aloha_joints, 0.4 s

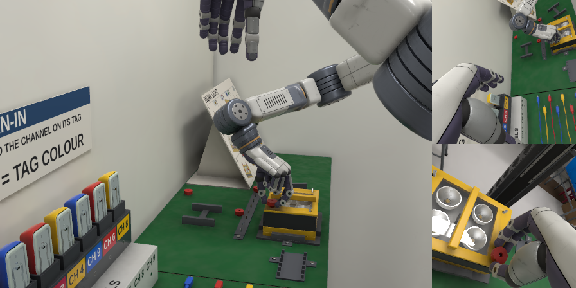R joints 55 33 -75 86 94 -101 -118, 424 -160 92, 0 0 -100, -98 18 0, 20, tips 16 27 125, 24 62 125, 7 62 125, -10 42 56, -22 42 51. L joints 76 68 -41 111 112 -91 -17, 440 270 479, 0 0 -100, -42 91 0, 96, tips 15 12 123, 21 -106 124, 4 -106 125, -13 -107 122, -28 -104 102. Torso joints 762. Base. Camera 307 1038 538, 20 -95 -25, -98 -22 2
[1.332, 1.185, -0.712, 1.938, 1.946, -1.582, -0.298, 1.00, 0.015, 0.012, 0.123, 0.021, -0.106, 0.124, 0.004, -0.106, 0.125, -0.013, -0.107, 0.122, -0.028, -0.104, 0.102, 0.964, 0.583, -1.317, 1.496, 1.640, -1.755, -2.068, 0.21, 0.016, 0.027, 0.125, 0.024, 0.062, 0.125, 0.007, 0.062, 0.125, -0.010, 0.042, 0.056, -0.022, 0.042, 0.051, 0.762, 0.000, 0.000, 0.000]

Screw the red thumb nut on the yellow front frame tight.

[1.332, 1.184, -0.713, 1.938, 1.947, -1.582, -0.298, 1.00, 0.015, 0.012, 0.123, 0.021, -0.106, 0.124, 0.004, -0.106, 0.125, -0.013, -0.107, 0.122, -0.028, -0.104, 0.102, 0.963, 0.583, -1.318, 1.494, 1.640, -1.755, -2.069, 0.37, 0.015, 0.022, 0.125, 0.024, 0.072, 0.125, 0.007, 0.072, 0.125, -0.010, 0.041, 0.063, -0.022, 0.040, 0.054, 0.762, 0.000, 0.000, 0.000]
